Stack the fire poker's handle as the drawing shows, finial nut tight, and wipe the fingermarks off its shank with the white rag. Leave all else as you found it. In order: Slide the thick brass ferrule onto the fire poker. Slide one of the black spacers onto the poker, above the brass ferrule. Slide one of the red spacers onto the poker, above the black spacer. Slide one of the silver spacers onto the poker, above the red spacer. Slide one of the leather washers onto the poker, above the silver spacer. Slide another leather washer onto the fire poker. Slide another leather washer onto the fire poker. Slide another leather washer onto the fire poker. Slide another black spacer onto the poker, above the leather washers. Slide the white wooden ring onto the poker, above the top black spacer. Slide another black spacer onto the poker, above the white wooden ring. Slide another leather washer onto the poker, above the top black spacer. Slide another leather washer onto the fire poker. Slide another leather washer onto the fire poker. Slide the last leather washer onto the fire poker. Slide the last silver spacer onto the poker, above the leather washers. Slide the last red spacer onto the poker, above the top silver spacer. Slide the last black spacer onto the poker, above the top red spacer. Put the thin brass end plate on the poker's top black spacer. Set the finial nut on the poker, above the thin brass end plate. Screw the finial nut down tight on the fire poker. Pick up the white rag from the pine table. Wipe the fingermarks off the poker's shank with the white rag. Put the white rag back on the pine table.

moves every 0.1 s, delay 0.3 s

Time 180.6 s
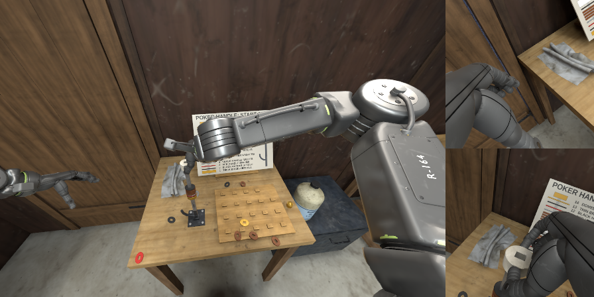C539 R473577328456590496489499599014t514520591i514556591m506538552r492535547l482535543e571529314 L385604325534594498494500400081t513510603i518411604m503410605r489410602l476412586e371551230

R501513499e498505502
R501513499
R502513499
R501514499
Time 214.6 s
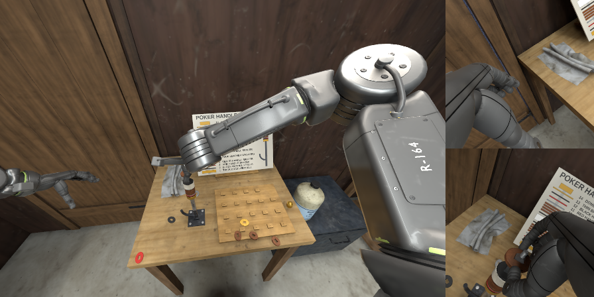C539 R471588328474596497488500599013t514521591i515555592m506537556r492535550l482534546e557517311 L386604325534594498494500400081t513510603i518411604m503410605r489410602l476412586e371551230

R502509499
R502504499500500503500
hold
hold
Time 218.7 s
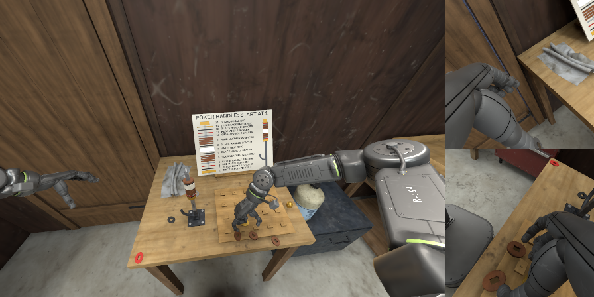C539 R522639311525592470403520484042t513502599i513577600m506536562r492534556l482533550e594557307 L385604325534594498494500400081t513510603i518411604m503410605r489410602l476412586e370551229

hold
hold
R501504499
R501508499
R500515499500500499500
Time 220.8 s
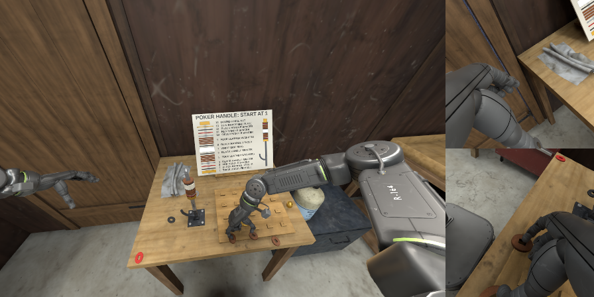C539 R517645308525592470404521484043t513502599i512578600m506536562r492534556l482533550e588560311 L385604325534594498494500400081t513510603i518411604m503410605r489410602l476412586e370551229

R487498504493501510500
R484499505491501513500
R483500505491501514500
R486500504493501512500
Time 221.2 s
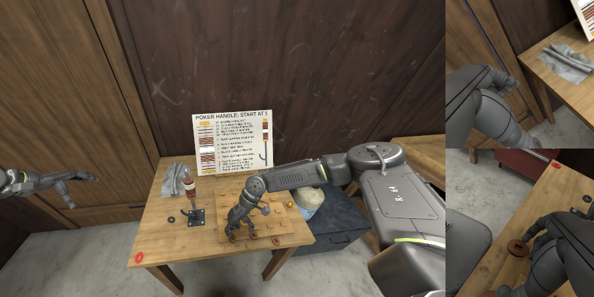C539 R515644309521592467403516483042t513502599i512577600m506536562r492534556l482533550e589561310 L385604325534594498494500400081t513510603i518411604m503410605r489410602l476412586e370551230

R490500503495500509500
hold
hold
hold
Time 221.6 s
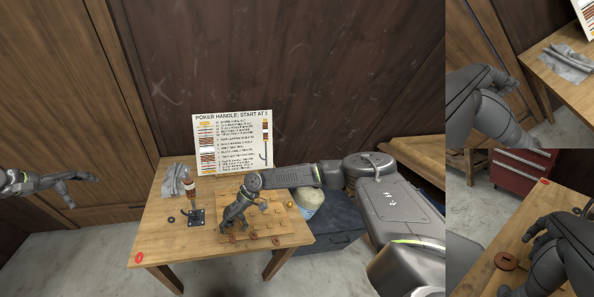C539 R510643310508591458401501483042t513502599i512577600m506536562r492534556l482533550e588567309 L385604325534594498494500400081t513510603i518411604m503410605r489410602l476412586e370551229

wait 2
R501501498t500505494i500494493
R500503497500498500500t501511492i501489492
R500506496499497500500t501509495i501492496
R499507495499496500500t500502500i500499501m500500499r500500499l500500499
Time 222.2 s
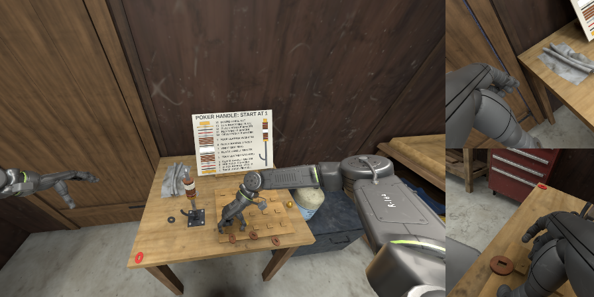C539 R508643311506590457401498483042t513502599i512577600m506536562r492534556l482533550e588570309 L385604325534594498494500400081t513510603i518411604m503410605r489410602l476412586e370551229

R499507495t500503498i500501498m499500500r499500500l500500501
R500506495500498500500t500502498i500499497r500500501l500500501
R501505496m500500501r500500501
R501505496t500501499
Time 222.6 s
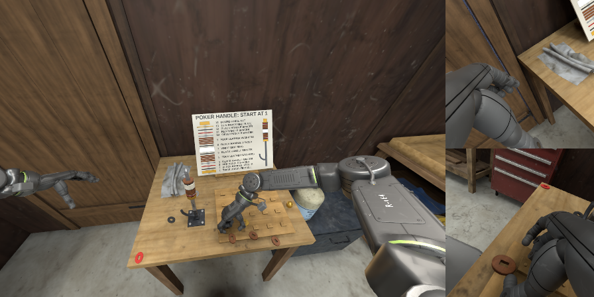C539 R508645310507590456402498480028t513511593i513568594m506537562r492534555l482533550e587571310 L385604325534594498494500400081t513510603i518411604m503410605r489410602l476412586e370551230

R501505496t500502500i501497500m500500499r500500499l500500499e497502501
R501507496t500501500i500498500m500501500e497501501
R501509495i500498500m500500499
R502510494t500504499i500496499m500500498r500500498l500500499
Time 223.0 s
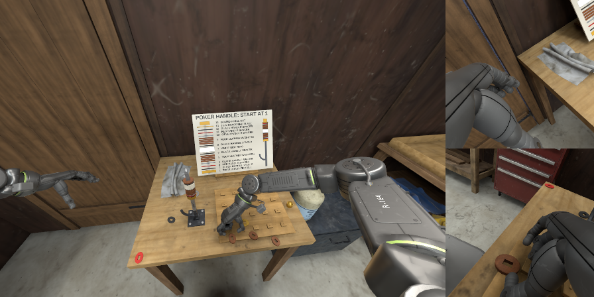C539 R508647308508590456402498479026t513513591i513567591m505536563r492534556l482533551e586572310 L385604325534594498494500400081t513510603i518411604m503410605r489410602l476412586e370551229

R502510494t500499500i500499500m500499500r500500501l501500500
R502509494t500502500i500497500m500499500r500500499
R501507496t500498501i500502501m500500502r500500501l500500501
R501505497t500499500
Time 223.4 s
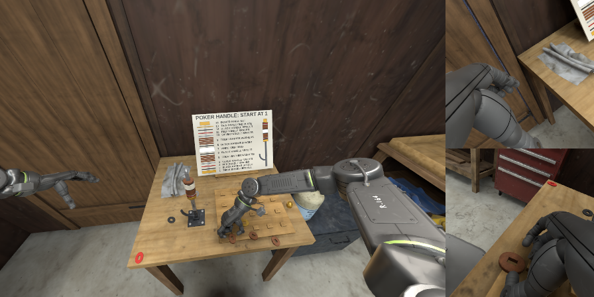C539 R508650307508590456402498479022t513515590i513564591m505537561r492534555l482533550e585573310 L385604325534594498494500400081t513510603i518411604m503410605r489410602l476412586e370551229

Ri500502500
hold
hold
Rt500504500i500495500
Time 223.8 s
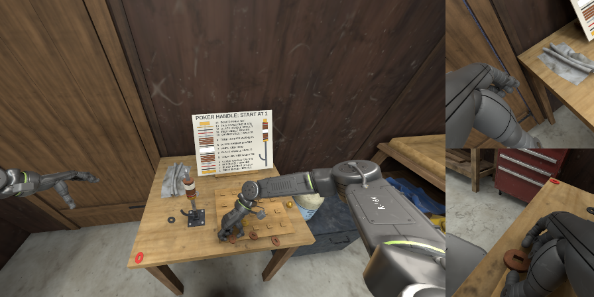C539 R508652306507590457402498479022t513515591i514564592m505536562r492533554l482533550e585574310 L385604325534594498494500400081t513510603i518411604m503410605r489410602l476412586e370551230

hold
Rt501504500i501495500
Ri501495500
Rt501502500i501495500
Rt500502500i500495500
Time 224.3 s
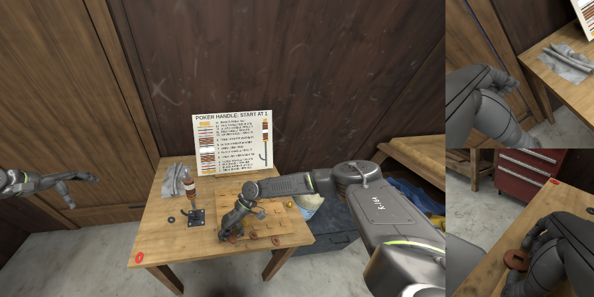C539 R508652306507590457402498479019t513517590i514561591m505537563r492533554l482533550e585574310 L385604325534594498494500400081t513510603i518411604m503410605r489410602l476412586e370551230

Rt500503500i500498500
Rt500501499m500500499
Rt500503498i501496498m500500498r500501499l501500498
Rt500504498i501495497m500500497r500500498
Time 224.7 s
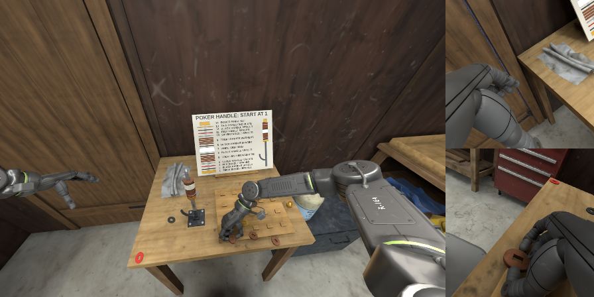C539 R508652306507590457402497479013t514520591i514555592m505537563r492533554l482533550e585574310 L385604325534594498494500400081t513510603i518411604m503410605r489410602l476412586e370551230

R502501498m500500497r500500498
R502499498t500505499i501493498m500500497r500500498l501500498
R503493499m500500497r500500498
R503486500500502500500r500500498l500500498
R503477503500506500500t500505498m500500497r500500498l500500498
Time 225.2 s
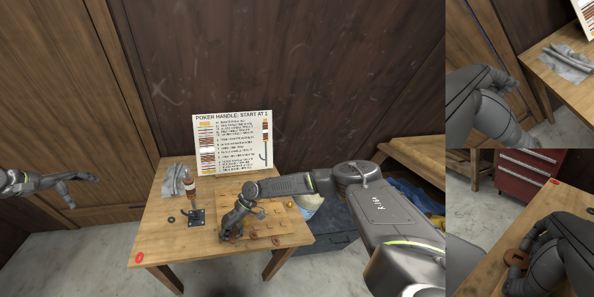C539 R508652306507590457402498479012t514521590i515556591m505537560r492534553l482533548e585574310 L385604325534594498494500400081t513510603i518411604m503410605r489410602l476412586e371551230

R503470507500511500500
R504465511500516500500m500500498r500500498l500500498e520478493
R506462514500520500500m500500498r500501498e524474490
R507461515500522500500e524475488
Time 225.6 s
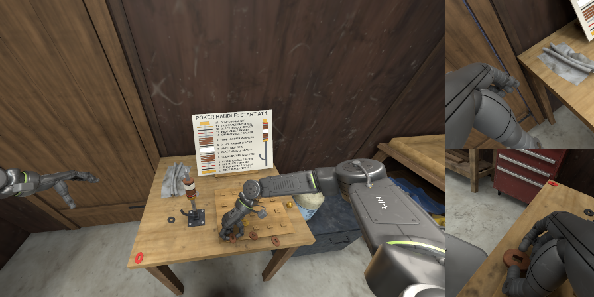C539 R509649306507590457402498481012t514521591i515555592m505537556r492534551l482533546e587572309 L385604325534594498494500400081t513510603i518411604m503410605r489410602l476412586e370551229

R507460515499524501500e524475486
R507460516499524501500m500501499r500501499l500501499
R507460516500525501500
R506460516500525500500
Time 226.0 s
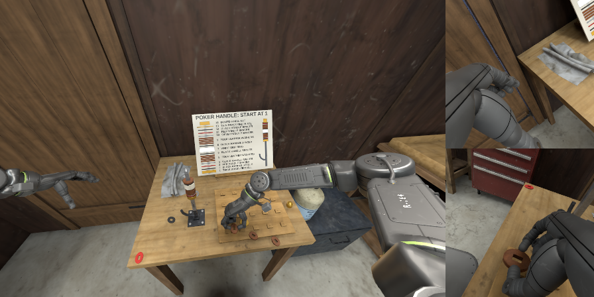C539 R510637310498590457400498500012t514521591i515555592m505537554r492534548l482533544e594564306 L385604325534594498494500400081t513510603i518411604m503410605r489410602l476412586e370551229

R506460516500525500500
R503461515500524500500r499501499l500501499
R498462513500524500500
R491463511500524500500
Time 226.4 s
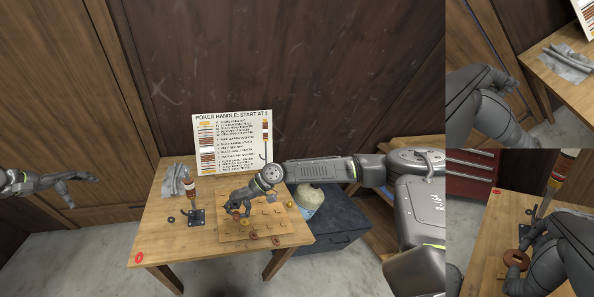C539 R511624316486590459404498528012t514521591i515555592m505538553r492535548l482534543e602556301 L385604325534594498494500400081t513510603i518411604m503410605r489410602l476412586e370551230

R485465509500525501500e499482498
R479466507500525501500e494485503
R476466506500525501500e492486506
R474466505500525500500
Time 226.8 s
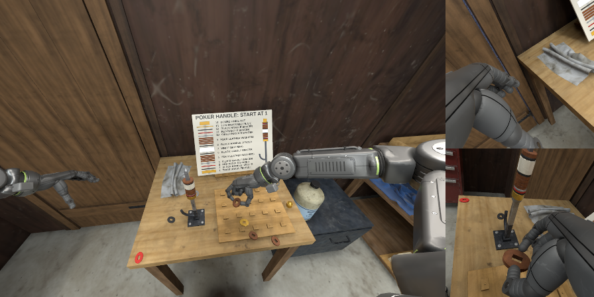C539 R511612321476590464415498552012t514522591i515555592m505538553r491536547l481535543e606548297 L385604325534594498494500400081t513510603i518411604m503410605r489410602l476412586e370551230

R473466506500525501500
R473467506500526501500
R473467506501526501500
R473467506501526501500
